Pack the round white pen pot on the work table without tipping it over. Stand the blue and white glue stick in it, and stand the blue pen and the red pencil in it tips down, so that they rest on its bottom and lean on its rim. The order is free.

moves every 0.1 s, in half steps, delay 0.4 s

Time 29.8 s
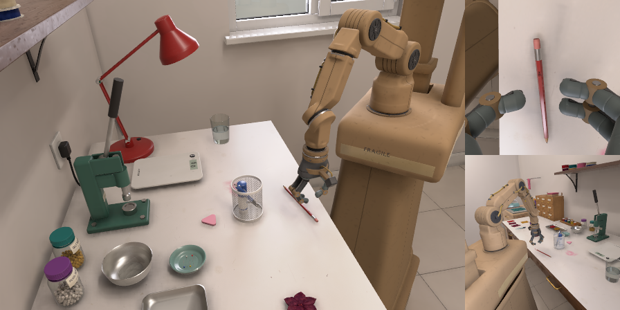C531 R538641428498600499407498463026t500479608i510520609m490520609e563542450

hold
hold
R498516498t500502500i500498500m500498500
R496532499t500504499m500498499
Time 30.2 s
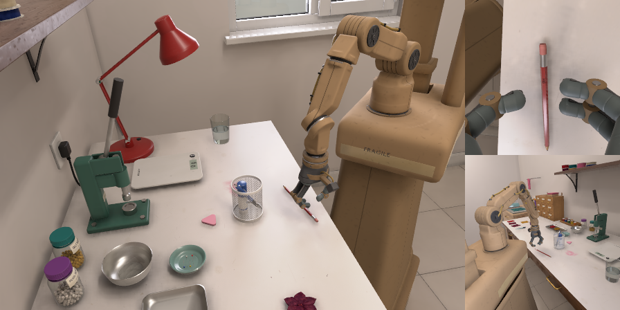C531 R539644428500600500408500461026t500479608i510520609m490520609e563544449

R496540499t500503500m500498500
R496538499t500501500m500499500
R498530500t500502499i500498499m500497499
R500520500t500500501i500498500m500498500
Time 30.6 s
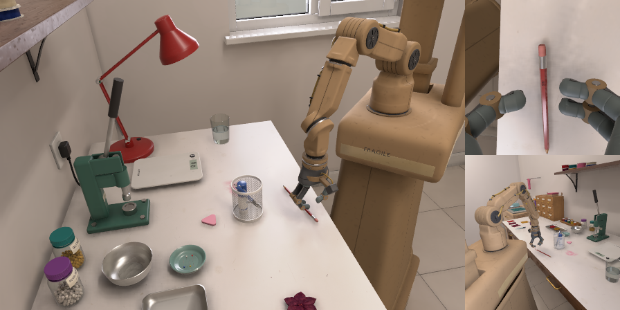C531 R539646428500600500408500461025t500480608i510519609m490519609e562545448

R500510500t500501500i500499500
Rt500503499i500497499m500497499
Rt500500499i500499500m500499500
Rt500502499i500498499m500498499
